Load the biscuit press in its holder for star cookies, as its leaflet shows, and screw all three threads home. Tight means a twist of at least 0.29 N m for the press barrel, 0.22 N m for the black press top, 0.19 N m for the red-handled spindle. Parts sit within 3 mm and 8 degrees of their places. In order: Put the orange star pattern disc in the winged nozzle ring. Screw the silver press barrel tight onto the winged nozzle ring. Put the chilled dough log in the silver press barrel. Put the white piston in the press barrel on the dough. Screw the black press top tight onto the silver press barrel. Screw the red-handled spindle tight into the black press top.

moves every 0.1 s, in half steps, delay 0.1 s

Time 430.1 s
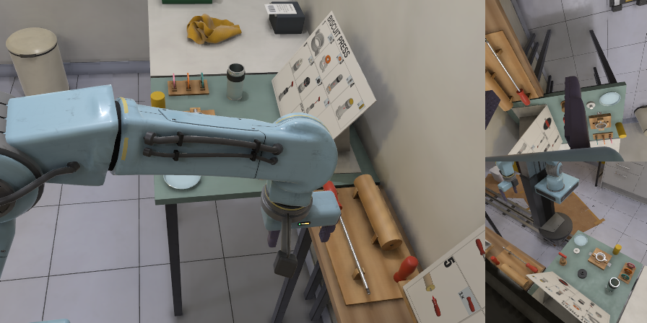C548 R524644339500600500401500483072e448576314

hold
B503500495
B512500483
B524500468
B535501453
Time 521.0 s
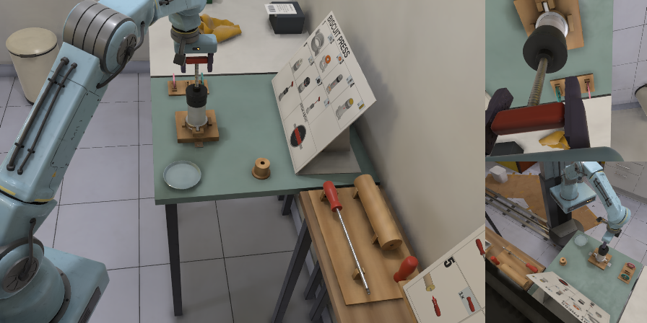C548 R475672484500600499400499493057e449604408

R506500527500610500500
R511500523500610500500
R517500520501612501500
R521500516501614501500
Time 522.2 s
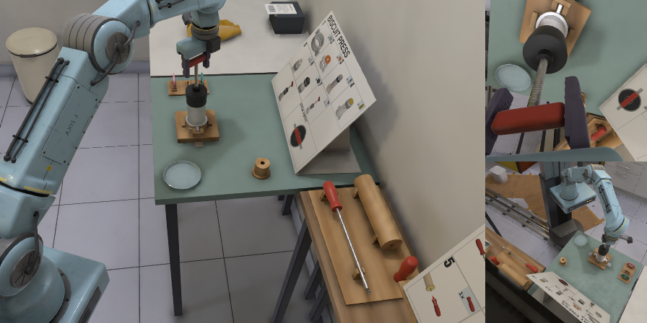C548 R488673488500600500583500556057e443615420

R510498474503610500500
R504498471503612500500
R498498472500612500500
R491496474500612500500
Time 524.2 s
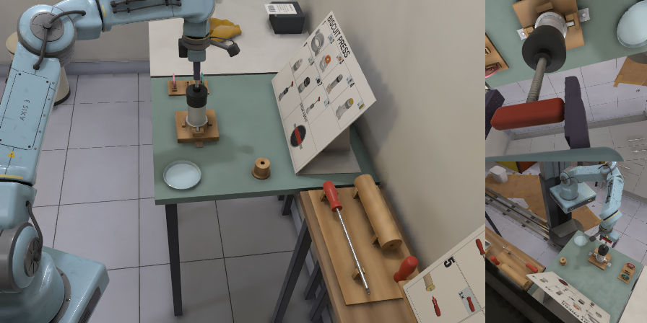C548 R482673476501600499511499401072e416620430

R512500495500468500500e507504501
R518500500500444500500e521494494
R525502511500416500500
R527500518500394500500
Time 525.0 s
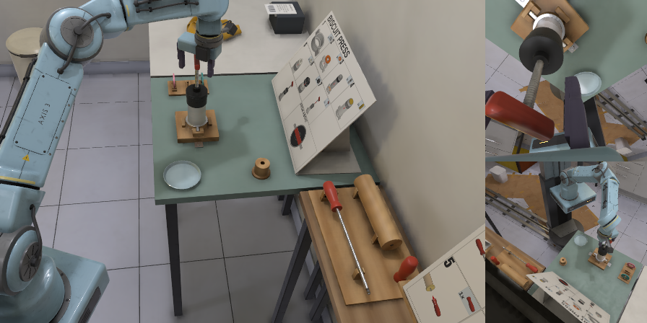C548 R490673483501600500598499482072e431618426

R498500536500384500500
R492500533500384500500
R482500529499386501500
R476502527499388501500
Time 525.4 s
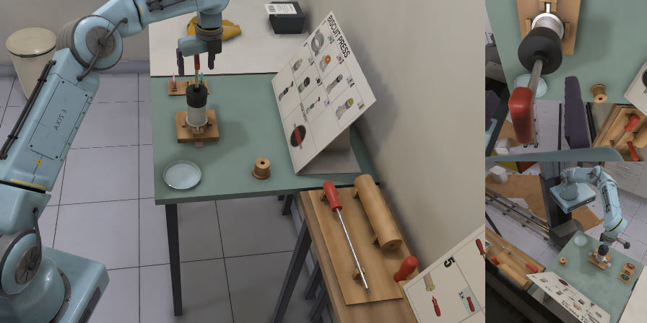C548 R488673490500600501577499564072e438620425

R471502520500386500500
R468500515500384500500
R465498506499384501500
R466500499499384501500
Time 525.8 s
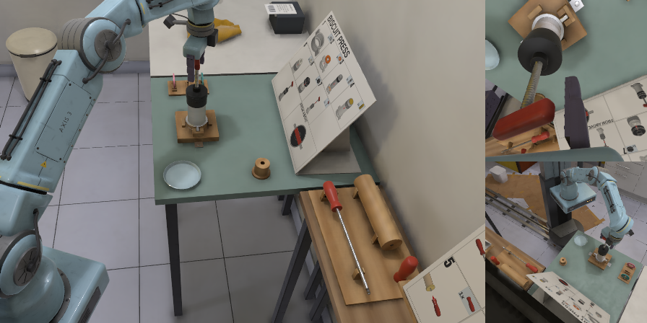C548 R482673493499600501501499600072e439618424

R465500491500386500500
R468500485500386500500
R473500479499386499500
R479500473499386499500e495460472
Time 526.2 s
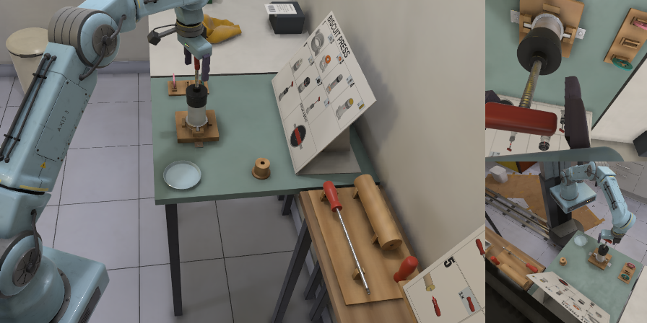C548 R476673491499600500433499574072e438612420

R484498467500384500500e501460466
R492500466500386500500e511464464
R501500466500386500500
R505500467500390500500
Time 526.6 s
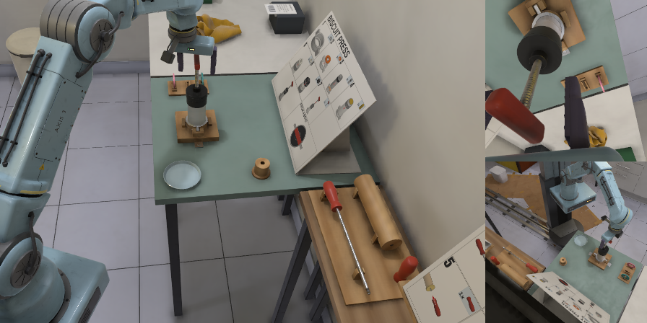C548 R473673483500600500401500486072e439603412

R512500468500392500500
R518500473500396500500
R523500477500396500500
R526500483500396500500
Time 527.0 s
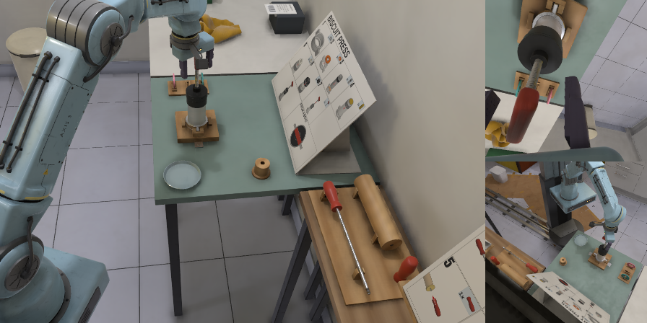C548 R476673477500600500441500419072e446599405

R528500487500402500500
R525500493500416500500
R518500500500436500500
R512500508500458500500
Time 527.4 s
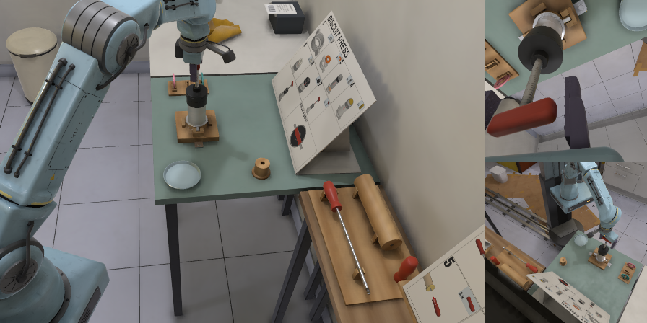C548 R482673476500600500501500400072e452601402

R506500508500478500500
hold
hold
R503500503500498500478
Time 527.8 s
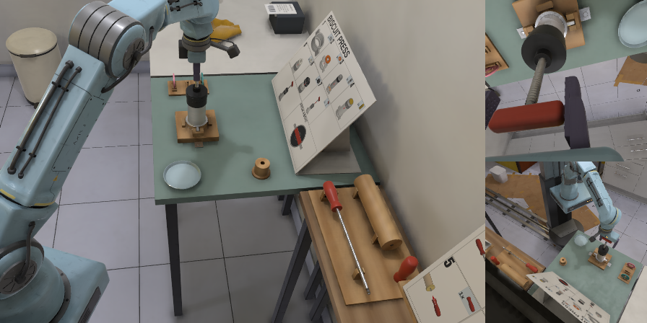C548 R482673477500600500511500401072e453602403

hold
R503502503500498500500
R500500500500502500500
R494500500500522500500
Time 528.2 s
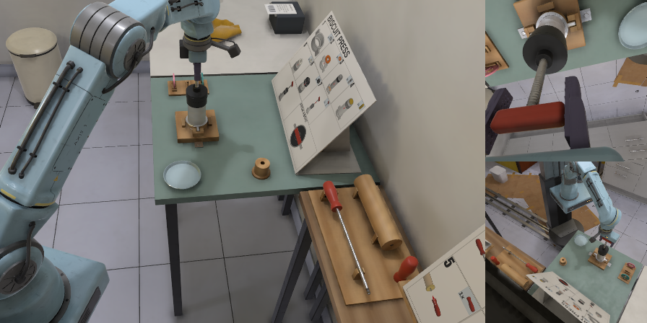C548 R483673477500600500513500401057e453602403

R489500501500548500500
R482500503500574500490
R478500507500592500500
R477500511500602500500
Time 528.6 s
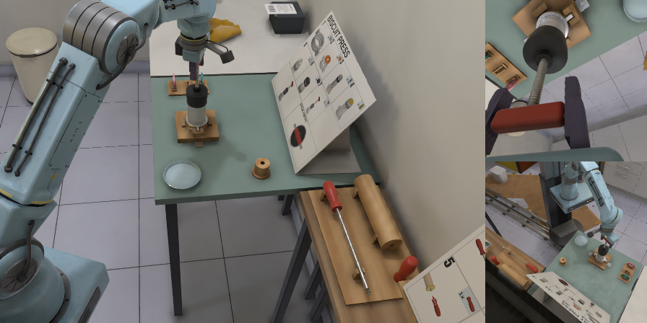C548 R479673478500600500462500408057e449601405

R480500514500604500500
R483500519500608500500
R487500523500610500500
R492500527500612500500
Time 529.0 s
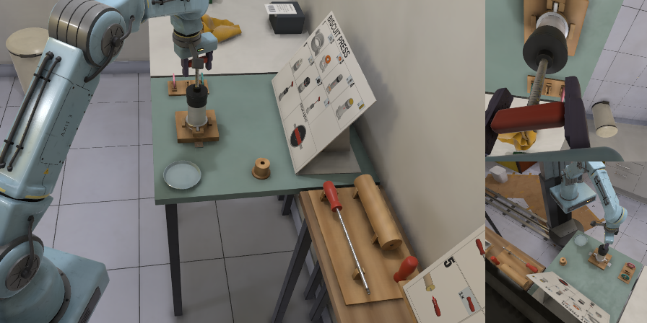C548 R476673481500600500411499454057e444601408

R497500527501612499500
R503500527501612499500
R509500526501610499500
R513500525501610499500
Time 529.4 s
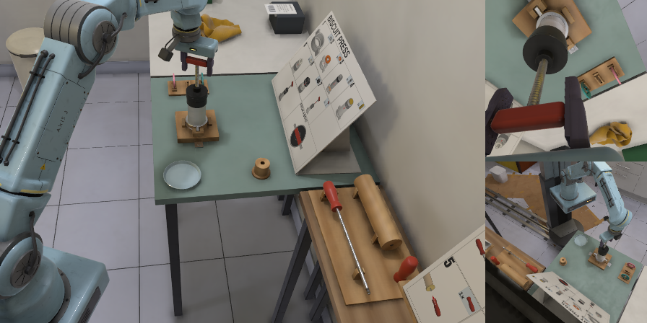C548 R475673487499600500406499535057e439606415

R518500522501612499500
R522500517501612499500
R525500511501612499500
R526500507501610499500
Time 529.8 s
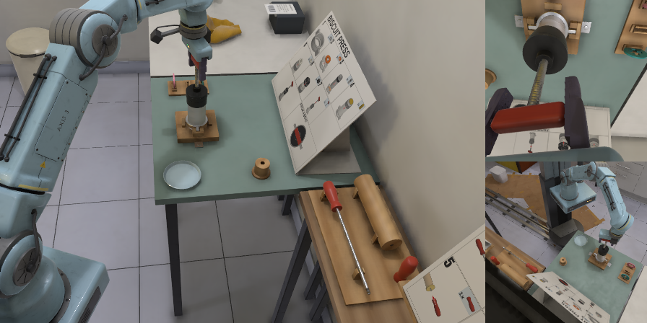C548 R479673491499600500464500593057e438613421

R528500501501610499500
R528500495501612499500
R526498488501612499500
R522498485500612497500
